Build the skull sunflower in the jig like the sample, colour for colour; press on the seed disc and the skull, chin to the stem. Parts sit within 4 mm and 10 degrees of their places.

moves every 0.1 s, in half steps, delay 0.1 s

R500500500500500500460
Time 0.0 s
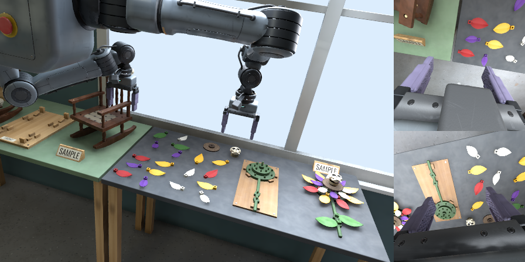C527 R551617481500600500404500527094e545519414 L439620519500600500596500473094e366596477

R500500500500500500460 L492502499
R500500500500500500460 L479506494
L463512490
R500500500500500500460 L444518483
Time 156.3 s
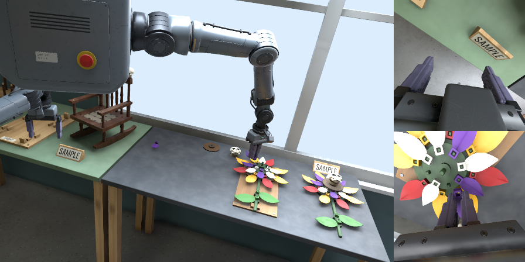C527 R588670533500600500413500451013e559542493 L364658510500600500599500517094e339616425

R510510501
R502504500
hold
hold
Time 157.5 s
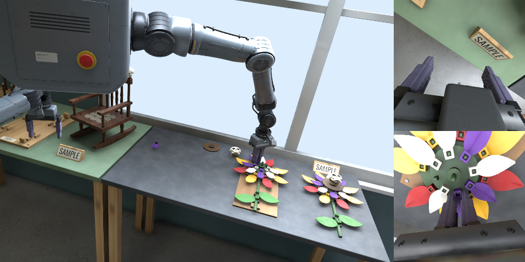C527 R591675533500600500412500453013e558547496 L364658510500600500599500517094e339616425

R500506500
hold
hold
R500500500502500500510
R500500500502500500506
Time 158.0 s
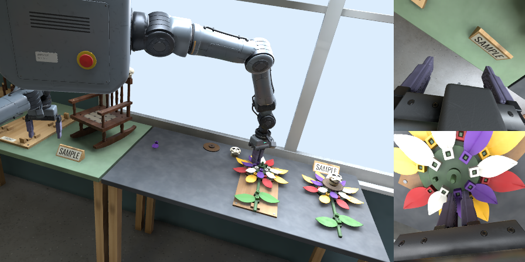C527 R591676533500600500412500453013e558548496 L364658510500600500599500517094e339616425

hold
hold
hold
hold
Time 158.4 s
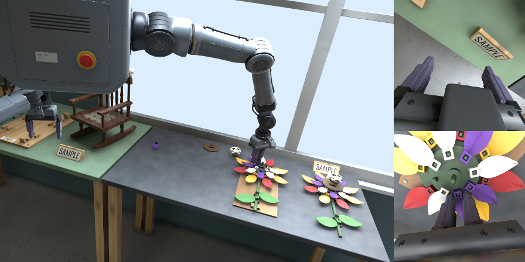C527 R591676533500600501412501453019e558548496 L364658510500600500599500517094e339616425

R498494500
R496482500
R480474506500502500500
R455476514500506500500
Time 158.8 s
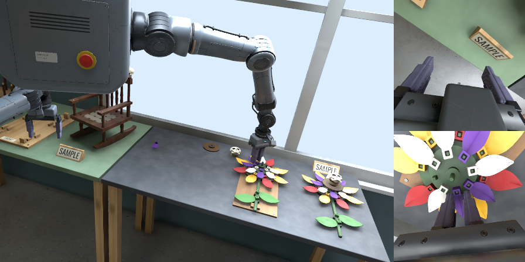C527 R590673533501600501412501453019e558546495 L364658510500600500599500517094e339616425

R428484519498510500508
R408490523498512500500
R398494526500514502500
R398496528500514502500
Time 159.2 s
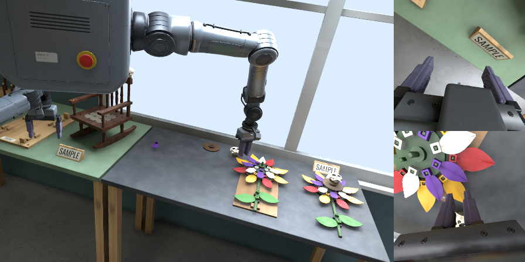C527 R573670538500600500408500460019e559541493 L364658510500600500599500517094e339616425

R400498526500514500500
R398500528500514500500
R396502528500514500500
R398502528500516500500
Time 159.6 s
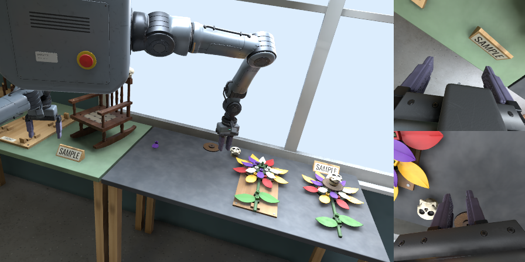C527 R550669544500600500404500470027e558543495 L364658510500600500599500517094e339616425

R398502526500516500500
R398504526500514502500
R398506528500514502500
R398506528498514500500e476542547
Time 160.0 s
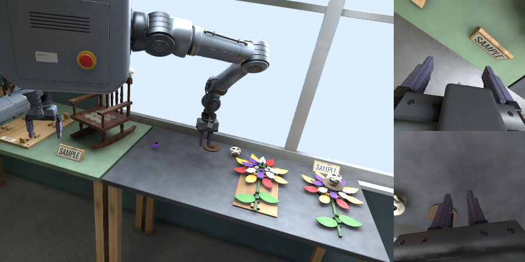C527 R528670550500600501402500482027e556550501 L364658510500600500599500517094e339616425

R398506528500514500500
R398508528500514500500
R400512524498514500500
R400512528500516500500
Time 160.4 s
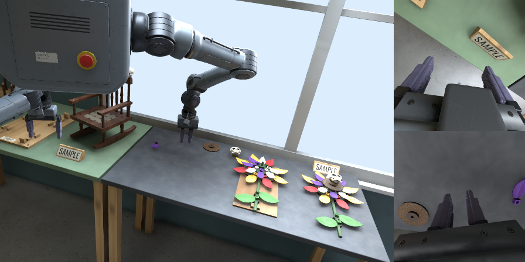C527 R505672556500600500400500493027e550560511 L364658510500600500599500517094e339616425

R400514528500516500500
R400516526500514500500
R408520523500512500500
R424522520500508500500e444534542
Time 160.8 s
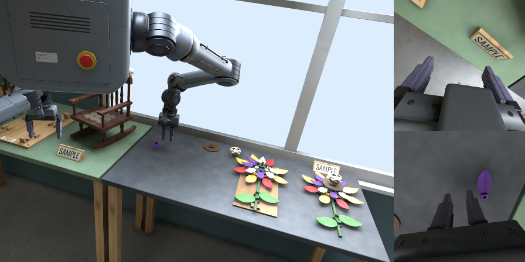C527 R483675563500600500400500504027e538572523 L364658510500600500599500517094e339616425

R445522515500504500500
R469522509
R486516503
hold
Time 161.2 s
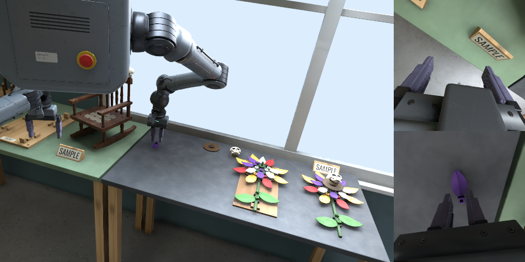C527 R472680565500600500400500507027e528578530 L364658511500600500599500517094e339616425

R500502500
hold
hold
hold
R500508500500502500500
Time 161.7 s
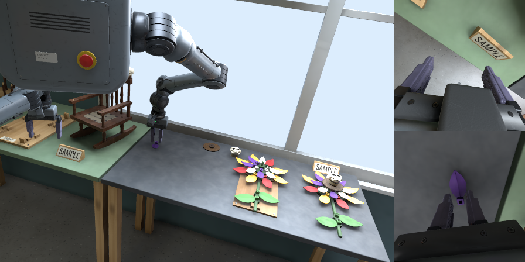C527 R472681565500600500400500507027e528579530 L364658510500600500599500517094e339616425

R500518502500506500500
R500520500
R500514500
R500508502
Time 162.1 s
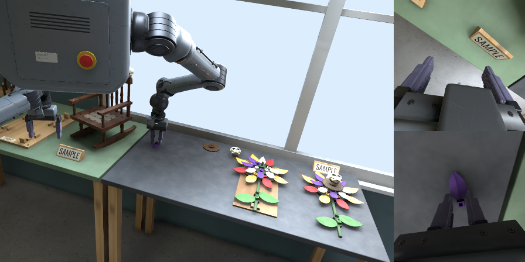C527 R472684565500600500401500510027e527581529 L364658510500600500599500517094e339616425

hold
hold
R500500498500500500483
hold
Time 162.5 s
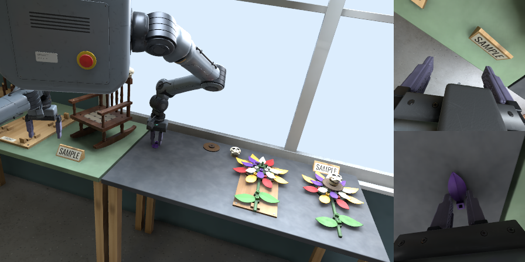C527 R472685566500600500401500510027e526581529 L364658510500600500599500517094e339616425

hold
hold
hold
hold
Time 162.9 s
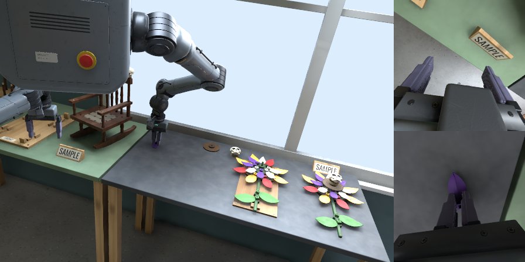C527 R472685565500600500401500510013e526581529 L364658510500600500599500517094e339616425

R502498500500500500496
R508488499500500500496
R516480496500498500504
R533478493500490500500
R549480487500480500500
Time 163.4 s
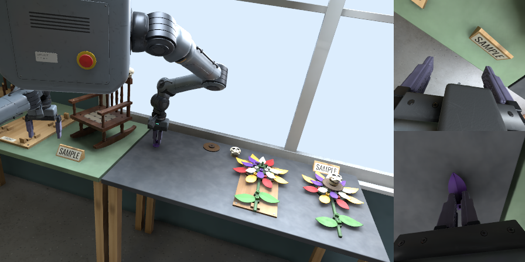C527 R474682565500600500400500509013e528579529 L364658510500600500599500517094e339616425

R565482482500470500500
R572484479500464500500
R576486478500464500500
R574486479500464500500
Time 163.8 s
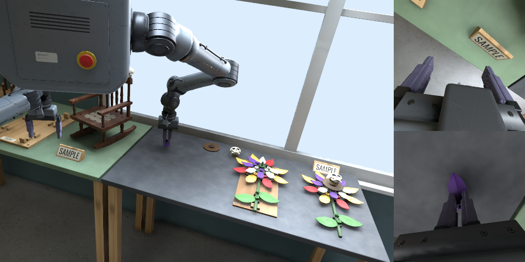C527 R487678561500600500401500488013e538572523 L364658510500600500599500517094e339616425

R574488481500464500500
R576488480500462500500
R576488478500462500500
R574490479500464500500
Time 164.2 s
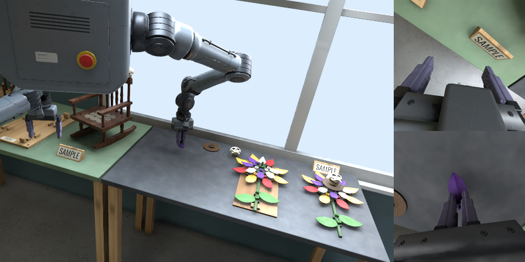C527 R504675557500600500408500460013e548564514 L364658510500600500599500517094e339616425

R574490481500464500500
R574490481500462500500
R576492480500462500500
R576492480500462500500
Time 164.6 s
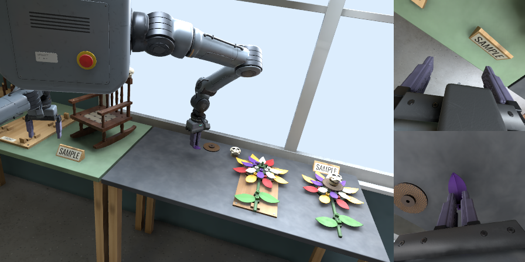C527 R521673552500600500423500436013e554555506 L364658510500600500599500517094e339616425

R574492479500462500500
R574492479500464500500
R574492481500464500500
R574492481500462500500
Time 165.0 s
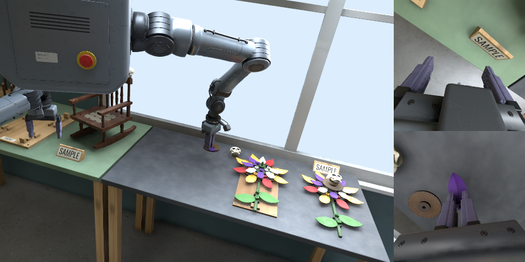C527 R538671548500600500445500417013e557548499 L364658510500600500599500517094e339616425

R576494478500462500500
R574494479500462500500
R574494479500462500500
R574494481500464498500
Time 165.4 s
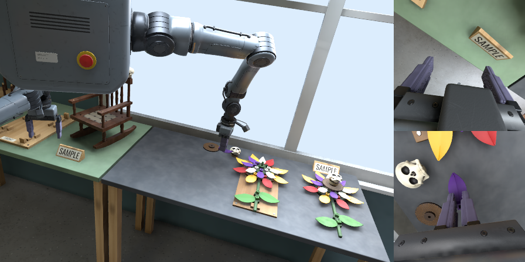C527 R554670543500600500471500404013e559543495 L364658510500600500599500517094e339616425

R574496481500464498500
R574496479500462500500
R574496481500462500500
R574498481500464500500
